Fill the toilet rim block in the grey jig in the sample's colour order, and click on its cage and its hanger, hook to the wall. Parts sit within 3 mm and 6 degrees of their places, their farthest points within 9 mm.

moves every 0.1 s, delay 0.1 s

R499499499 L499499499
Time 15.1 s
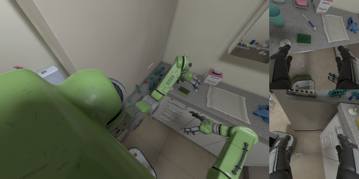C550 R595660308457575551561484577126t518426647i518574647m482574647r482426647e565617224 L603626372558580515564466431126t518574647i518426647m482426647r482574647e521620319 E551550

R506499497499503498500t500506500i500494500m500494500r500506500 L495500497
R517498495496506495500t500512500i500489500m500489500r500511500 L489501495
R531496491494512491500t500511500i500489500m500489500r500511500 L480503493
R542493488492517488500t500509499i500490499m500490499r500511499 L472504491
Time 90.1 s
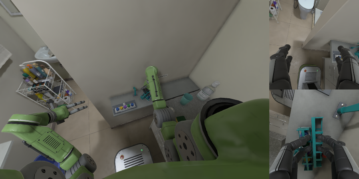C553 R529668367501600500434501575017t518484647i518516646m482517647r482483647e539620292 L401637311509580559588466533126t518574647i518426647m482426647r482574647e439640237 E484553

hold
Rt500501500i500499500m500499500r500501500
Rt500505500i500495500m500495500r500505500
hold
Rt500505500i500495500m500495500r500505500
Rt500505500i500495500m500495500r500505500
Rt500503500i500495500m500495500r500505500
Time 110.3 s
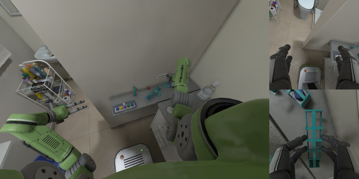C553 R587663386500600505505495600036t519474646i518526646m482526646r482474646e562608311 L401636311509580559588466533126t518574647i518426647m482426647r482574647e438639238 E484553

R467478483500496500500
R458477479500495500500
R454478477499495500500t500513496i500482494m500483495r500519494
R452478476499495500500t500515495i500479493m500481494r500521493
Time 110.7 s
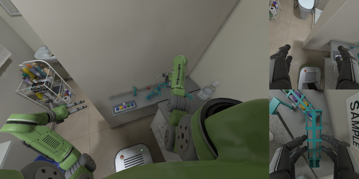C553 R574654380500600506500494600036t519474646i518526646m482526646r482474646e556607304 L401636311509580559588466533126t518574647i518426647m482426647r482574647e438639238 E484553

R452479476499495500500i500478493m500480494r500522493
R451481476499495500500
R451483476499495501500
R451486476499495501500
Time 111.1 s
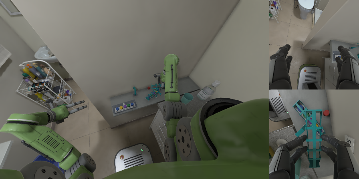C553 R554646371501600505493495600035t519474646i518526646m482526646r482474646e548605295 L401636311509580559588466533126t518574647i518426647m482426647r482574647e438639238 E484553

R450490475499495501500
R449495474499494500500
R449498474499494500500
R449502475499495500500i500479494r500521494
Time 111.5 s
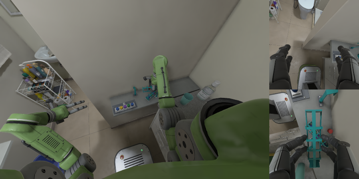C553 R534643361501600505485495599035t519474646i518526646m482526646r482474646e541604286 L401636311509580559588466533126t518574647i518426647m482426647r482574647e438639238 E484553

R450506475499495501500
R450511475499495501500
R451514476499495501500
R452517476499495500500t500514496i500480494m500481494r500520494
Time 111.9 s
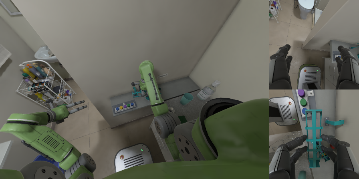C553 R516645352500600505479495598035t519474646i518526646m482526646r482474646e537607279 L401636311509580559588466533126t518574647i518426647m482426647r482574647e438639238 E484553

R453519476499495500500
R453520476499495501500t500513496i500481494m500482495r500519494
R454520477499495501500m500483495r500518494
R456520478500495501500t500512496i500482494
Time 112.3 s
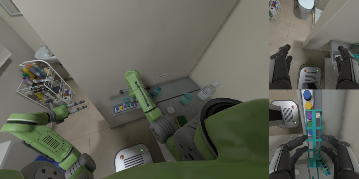C553 R496653343501600504472497596036t519475646i518526646m482526646r482474646e533610276 L401636311509580559588466533126t518574647i518426647m482426647r482574647e438639238 E484553

R461519480500496501500
R473516485500497501500
R484512491500498501500
R494507496
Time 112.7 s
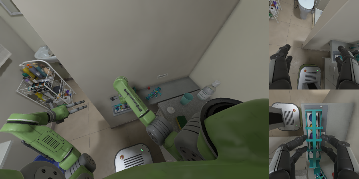C553 R480661335500600504466497594036t519474646i518526646m482526646r482474646e529613275 L402636311509580559588466533126t518574647i518426647m482426647r482574647e439639238 E484553

hold
hold
hold
R501499500500499500500
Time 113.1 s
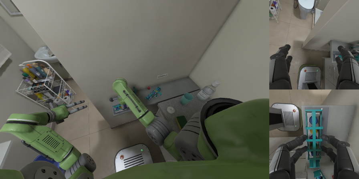C553 R479663334500600504466497594036t519474646i518526646m482526646r482474646e528614274 L401636311509580559588466533126t518574647i518426647m482426647r482574647e438639238 E484553

R501500499
R501503499500500500500
R501506499
R501509500
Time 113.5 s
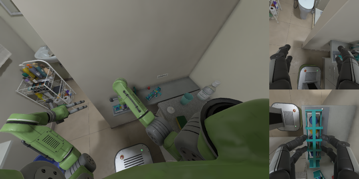C553 R479663334500600503465497594036t519474646i518526646m482526646r482474646e528614275 L402636311509580559588466533126t518574647i518426647m482426647r482574647e438639238 E484553

R502510500
R502510499
R501510499
R501509499
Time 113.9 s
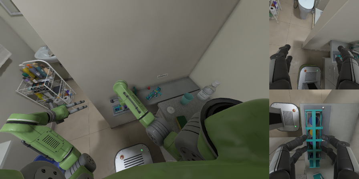C553 R479668334500600503465497594036t519474646i518526646m482526646r482474646e528616274 L402636311509580559588466533126t518574647i518426647m482426647r482574647e438639238 E484553

R501507499
R501504499
hold
hold
